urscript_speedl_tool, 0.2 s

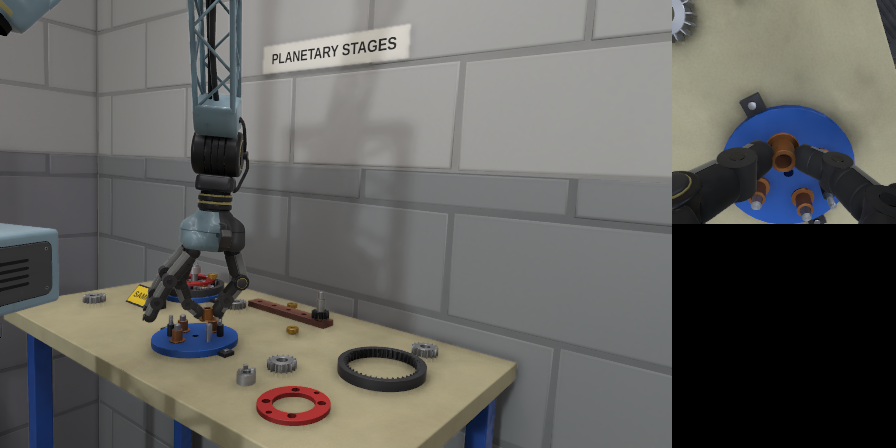R -221 260 880, -4 100 -3, -92 -5 -40, 13, tips 0 -20 175, 30 99 175, 0 17 177, -30 97 175. Base. Camera 348, 1 11 99, 100 -5 0

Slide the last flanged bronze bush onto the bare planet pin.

speedl(in_tool([-0.080, -0.029, 0.029, 0.02, -0.01, 0.23]), a=5)
rq_move(255)
set_thumb([0.000, 0.000, 0.000])
set_index([0.000, 0.000, 0.000])
set_middle([0.000, 0.000, 0.000])
set_ring([0.000, -0.006, 0.004])
set_base([0.000, 0.000, 0.00])
